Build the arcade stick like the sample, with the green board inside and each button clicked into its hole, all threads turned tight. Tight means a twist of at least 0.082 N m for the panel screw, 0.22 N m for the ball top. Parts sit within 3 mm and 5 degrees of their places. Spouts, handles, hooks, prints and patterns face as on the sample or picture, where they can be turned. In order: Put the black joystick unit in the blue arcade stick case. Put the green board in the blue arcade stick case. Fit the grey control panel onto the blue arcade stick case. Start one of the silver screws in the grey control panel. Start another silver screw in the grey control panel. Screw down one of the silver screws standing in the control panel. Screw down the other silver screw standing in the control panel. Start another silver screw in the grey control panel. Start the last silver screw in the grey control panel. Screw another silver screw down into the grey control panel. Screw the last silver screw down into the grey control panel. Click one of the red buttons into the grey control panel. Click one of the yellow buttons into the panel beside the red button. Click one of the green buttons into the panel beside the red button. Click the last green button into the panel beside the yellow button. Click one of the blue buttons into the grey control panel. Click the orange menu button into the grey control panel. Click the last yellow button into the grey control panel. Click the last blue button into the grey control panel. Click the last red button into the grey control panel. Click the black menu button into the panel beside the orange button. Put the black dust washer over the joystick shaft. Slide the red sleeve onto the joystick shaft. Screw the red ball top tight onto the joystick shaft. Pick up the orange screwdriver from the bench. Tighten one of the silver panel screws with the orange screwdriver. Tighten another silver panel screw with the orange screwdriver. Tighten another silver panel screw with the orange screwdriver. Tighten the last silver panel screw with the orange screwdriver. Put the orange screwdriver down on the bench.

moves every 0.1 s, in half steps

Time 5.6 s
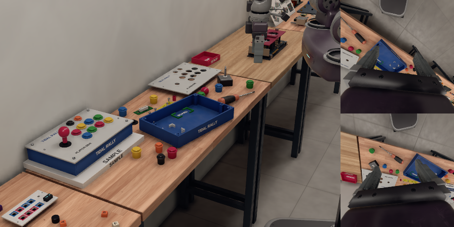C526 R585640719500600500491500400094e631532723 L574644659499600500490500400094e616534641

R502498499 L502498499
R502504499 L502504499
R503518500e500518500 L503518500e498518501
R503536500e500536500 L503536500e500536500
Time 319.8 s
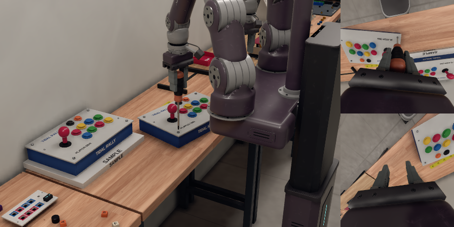C526 R572659713499600501413499450046e582551667 L505663634500600501421501438034e523551594

L499520496500514500500
L500514497500506500500
L500502497500502500500
hold
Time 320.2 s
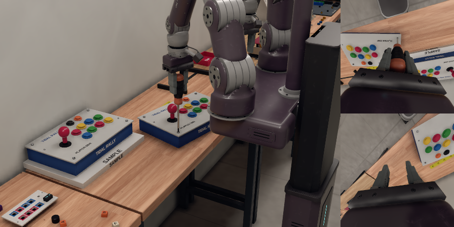C526 R572659713499600501413499450046e582551667 L505665634500600501418501442034e522553595

R500498497
L500502497500502500500
L500502497500516500500
L500504497500532500500
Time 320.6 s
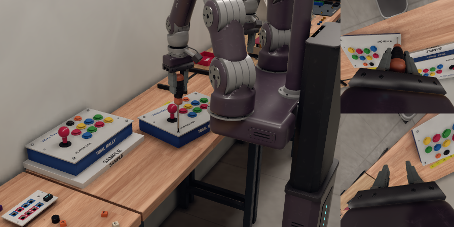C526 R572659713499600501413499450046e582551667 L505665635500600501414500449034e522553596

L499504496500538500500
L499504496500540500500
L499502496499540498500
L500500497499540498500
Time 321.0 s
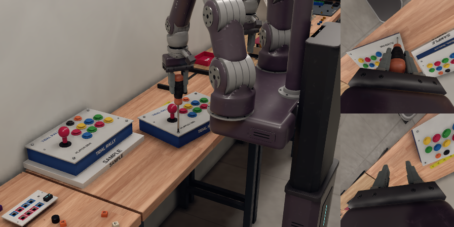C526 R572659713499600501413499450046e582551667 L504666635501600500403501476034e522553596

L500500497500540500500
L500500497500540500500
L499500496500542500500
L499500496500542500500
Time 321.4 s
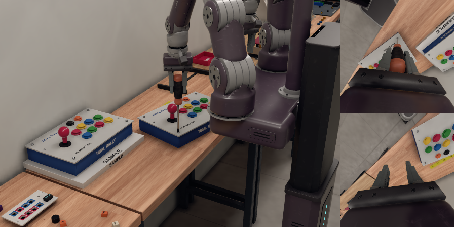C526 R572659713499600501413499450046e582551667 L504666634501600500400501505034e522553596

L500500497500542500500
L500500497500542500500
L500500497500542500500
L499500496500544500500
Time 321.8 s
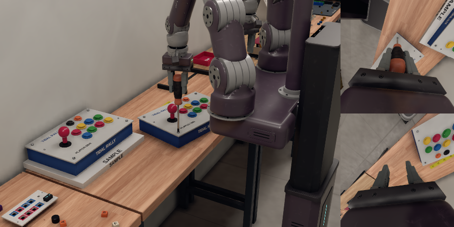C526 R572659713499600501413499450046e582551667 L504666634500600500406500533034e522553596

L499500496500544500500
L500500497500540500500
L500500497499526498500
hold
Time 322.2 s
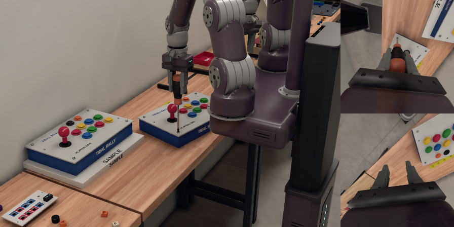C526 R572659713499600501413499450046e582551667 L504666635501600500415501552033e522553596

L500500497500506500500
hold
hold
L500498497500494500500
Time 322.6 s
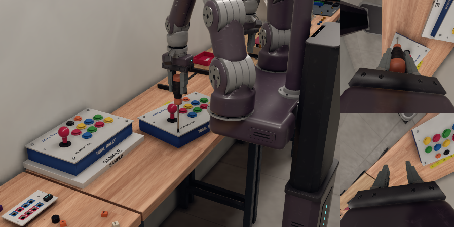C526 R572659713499600501413499450046e582551667 L504666634500600500415501552033e522553596

L500494497500484500500
L498480497500484500500
L490468493502488499500
L467468482502480499500
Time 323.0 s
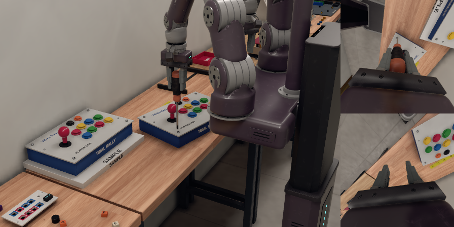C526 R572659713499600501413499450046e582551667 L503662634501600500410501543033e522552594

L443474472500470500500
L429484467498464501500
L424492467498464501500
L424496467498464501500
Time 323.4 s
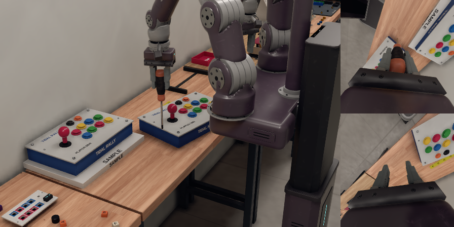C526 R572658713499600501413499450046e582551667 L488659627501600500402501519033e517551589

L422498465500464503500
L422498465500464503500
L422498465500462503500
L424498467500462503500
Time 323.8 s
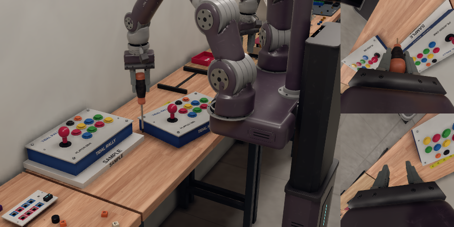C526 R572658713499600501413499450046e582551667 L471659620501600500400501492033e509553587

L425500465498464501500
L424498464500464500500
L425498465501464502500
L433498470500468503500
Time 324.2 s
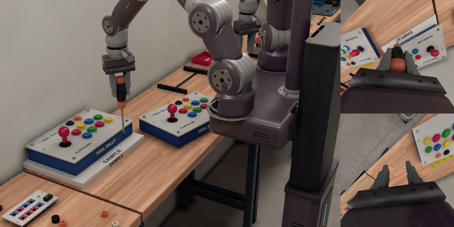C526 R572658713499600501413499450046e582551667 L456659614501600500406501466033e500556584

L447498474498474501500
L469498485498484501500
hold
L499498498
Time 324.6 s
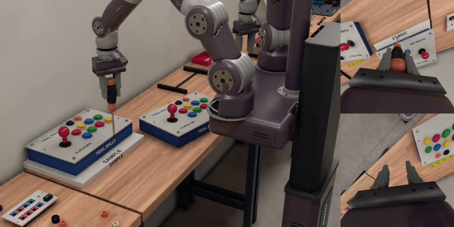C526 R572658713499600501413500450046e582551667 L450659611501600499410500457033e496558583

L502498499501500502500
hold
hold
hold
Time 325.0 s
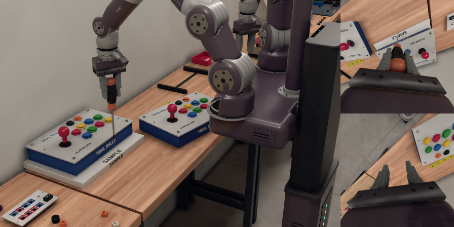C526 R572658713499600501413500450046e582551667 L450659611500600500410500457033e496558583

B500494500
B500483500
B499471501
B499460501
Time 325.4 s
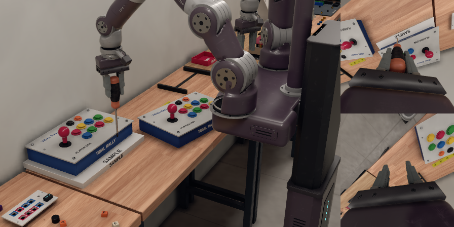C526 R575658719499600502414500450046e585551672 L454659617500600500410500457033e500558588

B499451501
B499443502
B499438502
B499436502
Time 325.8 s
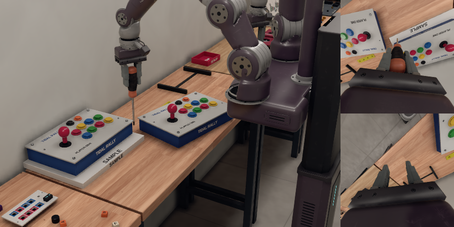C526 R588658741499600501414500449046e597551692 L467659638500600500410500457033e512558608

B499436502
B499438502
B500442501
B500448501
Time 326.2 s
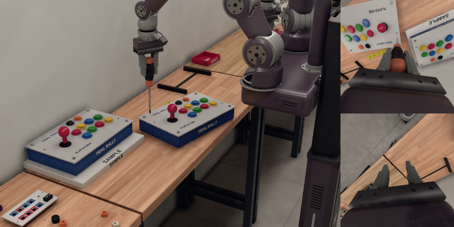C526 R601659764499600501414499449046e610551715 L480659661500600500410500456033e525558630

B499457501
B499468501
B500480500
hold
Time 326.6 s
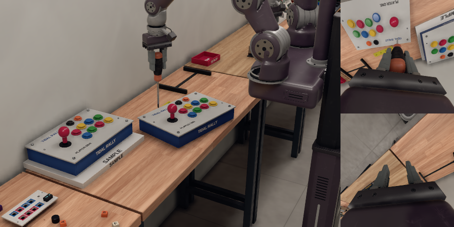C526 R607659774499600501414499449046e617551727 L487659671500600500410500456033e532558642

hold
hold
hold
hold
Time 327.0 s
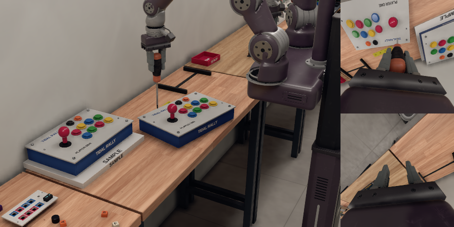C526 R606658773499600501414500449046e617551727 L486659670500600500410500456033e533558642

hold
hold
hold
hold
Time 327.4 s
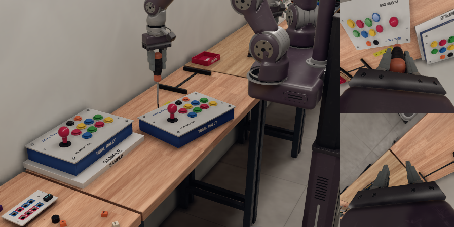C526 R607659773499600501414499449046e617551727 L486659670500600500410500456033e533558643

hold
hold
L477498489500486500500
L452496478500470500500
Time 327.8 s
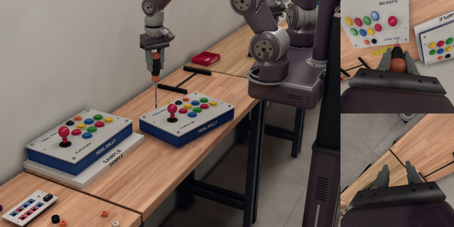C526 R607659773499600501414499449046e617551727 L483659669500600500413500450033e532559642

L438498473500466500500
L441498474500472500500
L465498483500484500500
L490498493
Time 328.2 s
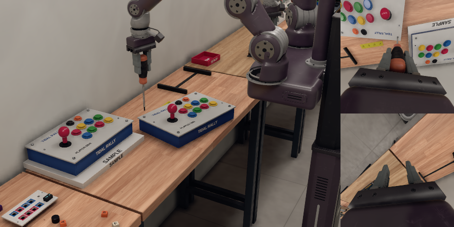C526 R606658773499600501414500449046e617551727 L473659665501600500423501436033e525563641

L502496499
hold
hold
hold
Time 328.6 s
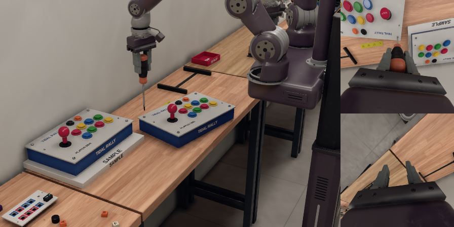C526 R607658773499600501414500449046e617551727 L473659665501600500423500436033e525563641

hold
hold
L500504497500486500500
L500510497500472500500
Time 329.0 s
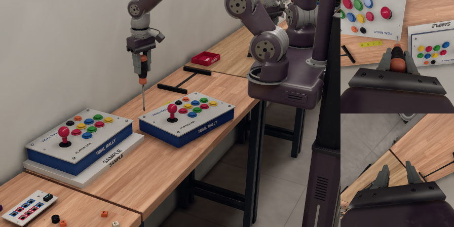C526 R607658773499600501414500449046e617551727 L473660665501600500427500431033e525563641

L500512497500466500500
L502512499499466498500
L502514499500468497500
L502514499502470499500
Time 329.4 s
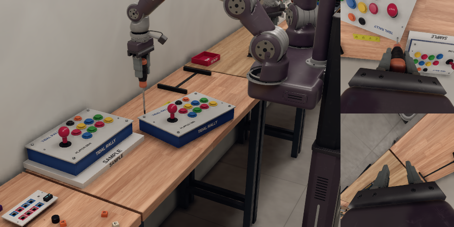C526 R607658773499600501414500449046e617551727 L473663665502600500446501416033e523565641

L500516497500478500500
L500518497500486500500
L500512497500494500500
hold
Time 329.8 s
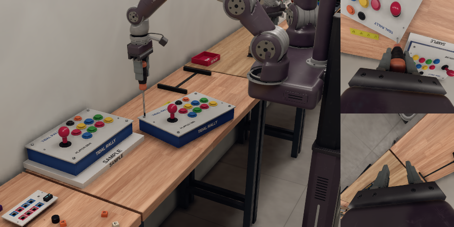C526 R607658773499600501414499449046e617551727 L472665665502600500454501411033e522566642

L502508499
hold
L500508497500504500500
L500506497500516500500
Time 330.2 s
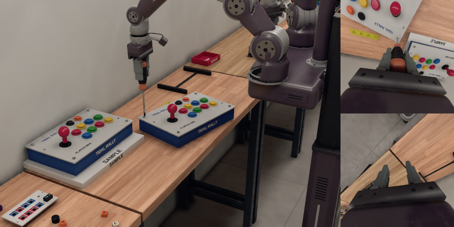C526 R607659773499600501414499449046e617551728 L472665665502600500452501412033e522567642

L502504496500532500500
L502504496500540500500
L502504496500542500500
L502504496500542500500
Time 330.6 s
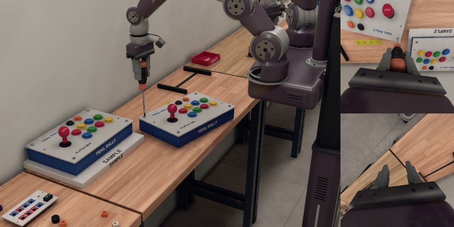C526 R607659773499600501414500449046e617551728 L472665665502600500430501429033e522567642

L502504496498542501500
L503500498500542500500
L503498498500542500500
L503498498500542500500
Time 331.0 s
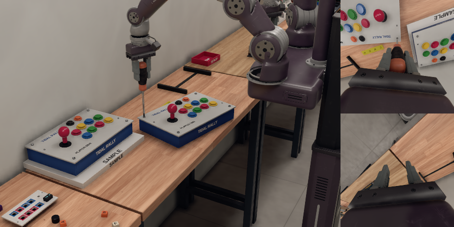C526 R607658773499600501414500449046e617551727 L472666665501600499412501452033e522567642

L503498498499542498500
L503498498499542498500
L503498498499542498500
L502498496499542498500
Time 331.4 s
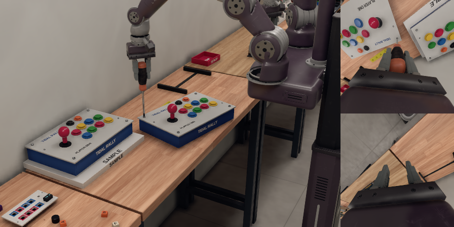C526 R607658773499600501414500449046e617551727 L472666665501600499402501480033e522567642

L502498496499542498500
L502498496500542500500
L503498498500540500500
L503498498499528498500
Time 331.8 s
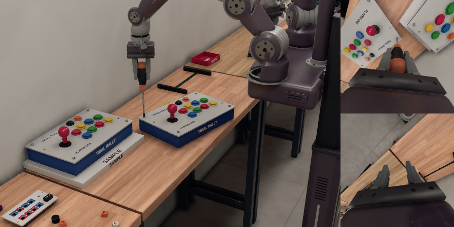C526 R607658773499600501414500449046e617551727 L472666665500600498400500506033e522566642

hold
hold
L503496498500494497500
L503492498500484497500
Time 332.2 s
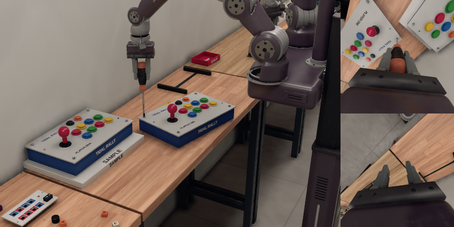C526 R607658773499600501414500449046e617551727 L472665665501600498400501505033e522566642

L504476499499484498500
L507462502500486500500
L525456521501480502500
L545458541500470500500
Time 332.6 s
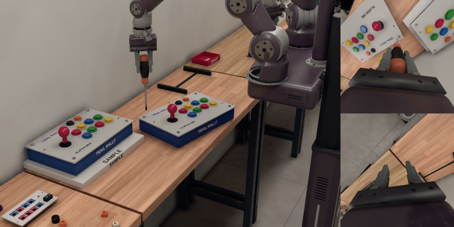C526 R607658773499600501414500449046e617551727 L476658668501600498400501491033e526563642

L560470558500466500500
L566486566502464499500
L567496568502464499500
L567502565502464499500
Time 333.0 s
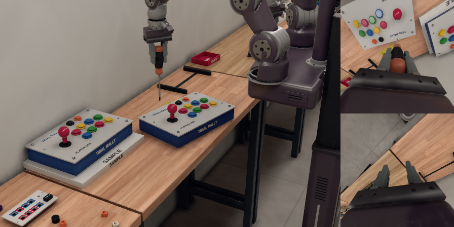C526 R607659773499600501414500449046e617551727 L489656682501600499406501465033e533559647

L567504565500464500500
L569504564500464500500
L568502567502464499500
L568502567502464499500
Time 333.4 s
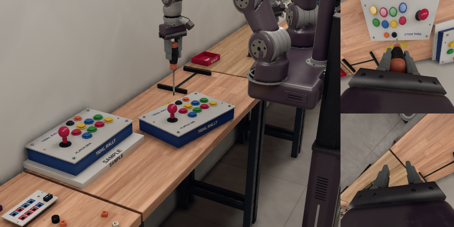C526 R607658773499600501414500449046e617551727 L503657696501600499418500442033e540559654

L567504565502464499500
L567504565502464499500
L566504566502464499500
L564504564502464499500
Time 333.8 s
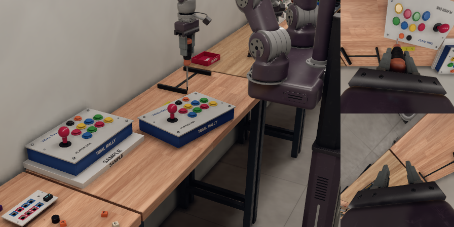C526 R607659773499600501414500449046e617551727 L517658710502600500436501423033e546561661

L557504555502468499500
L546500543502474499500
L526500523502484499500
hold
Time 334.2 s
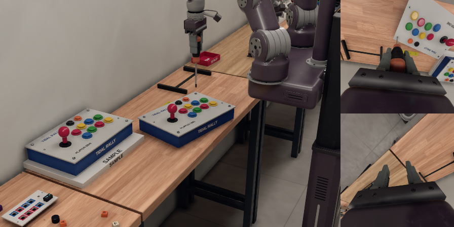C526 R607659774499600501414499449046e617551727 L524659718502600500449501414033e550563666

hold
hold
hold
hold
L502506499500486500500
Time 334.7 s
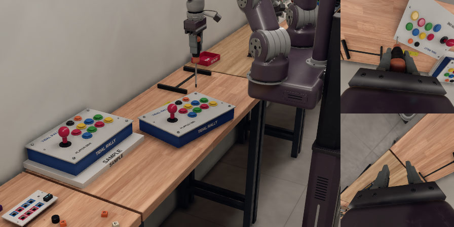C526 R607659773499600501414499449046e617551727 L524659718502600501449502414033e550563666

L502514496498470501500
L502518496498464501500
L502518496500466500500
L500522497500474500500
